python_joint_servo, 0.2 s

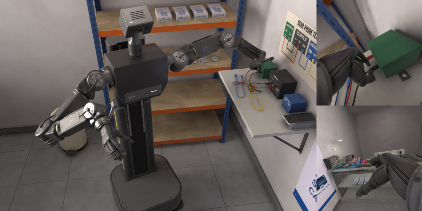R joints 31 57 -15 138 31 -66 98, 518 -204 296, 60 61 -52, 80 -52 30, 81, tips 13 -10 103, 18 89 104, 3 90 105, -11 90 102, -24 88 86. L joints 47 106 -115 51 99 -48 125, -26 850 38, 7 27 -96, 96 -27 -1, 4, tips 14 -26 89, 15 -49 91, 6 -37 53, -9 -36 47, -19 -35 42. Torso joints 715. Base. Camera 1234 -362 1026, -74 29 -60, 39 92 -4
right.servo_j([0.534, 0.995, -0.254, 2.402, 0.542, -1.158, 1.714])
right.gripper.move(0.081)
right.move_thumb(0.013, -0.010, 0.103)
right.move_index(0.018, 0.089, 0.104)
right.move_middle(0.003, 0.090, 0.105)
right.move_ring(-0.011, 0.090, 0.102)
right.move_little(-0.024, 0.088, 0.086)
left.servo_j([0.826, 1.844, -2.011, 0.888, 1.731, -0.835, 2.176])
left.gripper.move(0.004)
left.move_thumb(0.014, -0.026, 0.089)
left.move_index(0.015, -0.049, 0.091)
left.move_middle(0.006, -0.037, 0.053)
left.move_ring(-0.009, -0.036, 0.047)
left.move_little(-0.019, -0.035, 0.042)
torso.move(0.715)
base.move(0.000, 0.000, 0.000)

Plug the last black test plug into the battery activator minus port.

right.servo_j([0.533, 0.996, -0.253, 2.402, 0.543, -1.157, 1.714])
left.servo_j([0.734, 1.998, -1.889, 1.139, 1.592, -0.818, 2.309])
left.gripper.move(0.014)
left.move_thumb(0.014, -0.020, 0.091)
left.move_index(0.014, -0.058, 0.091)
left.move_middle(0.006, -0.036, 0.059)
left.move_ring(-0.008, -0.033, 0.052)
left.move_little(-0.018, -0.034, 0.046)
